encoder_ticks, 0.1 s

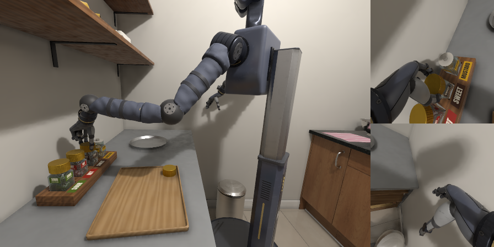R joints 102 85 -129 125 39 -44 63, 441 -359 221, 0 0 -100, 100 0 0, 96, tips 15 -12 123, 21 106 124, 4 106 125, -13 107 122, -28 104 102. L joints 18 37 22 64 43 -66 -34, 529 591 126, -1 1 -100, -100 -3 1, 52, tips 15 -13 124, 24 -79 125, 6 -80 125, -9 -40 60, -20 -39 54. Torso joints 883. Base. Camera -250 866 395, 61 -76 -22, -78 -63 2
3212,3019,576,3469,2493,1548,2766,96,15,-12,123,21,106,124,4,106,125,-13,107,122,-28,104,102,2255,2465,2301,2778,2542,1302,1663,52,15,-13,124,24,-79,125,6,-80,125,-9,-40,60,-20,-39,54,883,0,0,2048

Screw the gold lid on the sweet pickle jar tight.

3212,3019,576,3469,2493,1548,2766,96,15,-12,123,21,106,124,4,106,125,-13,107,122,-28,104,102,2336,2515,2255,2627,2697,1233,1363,37,16,-37,120,23,-66,123,5,-66,122,-10,-41,58,-20,-39,53,883,0,0,2048
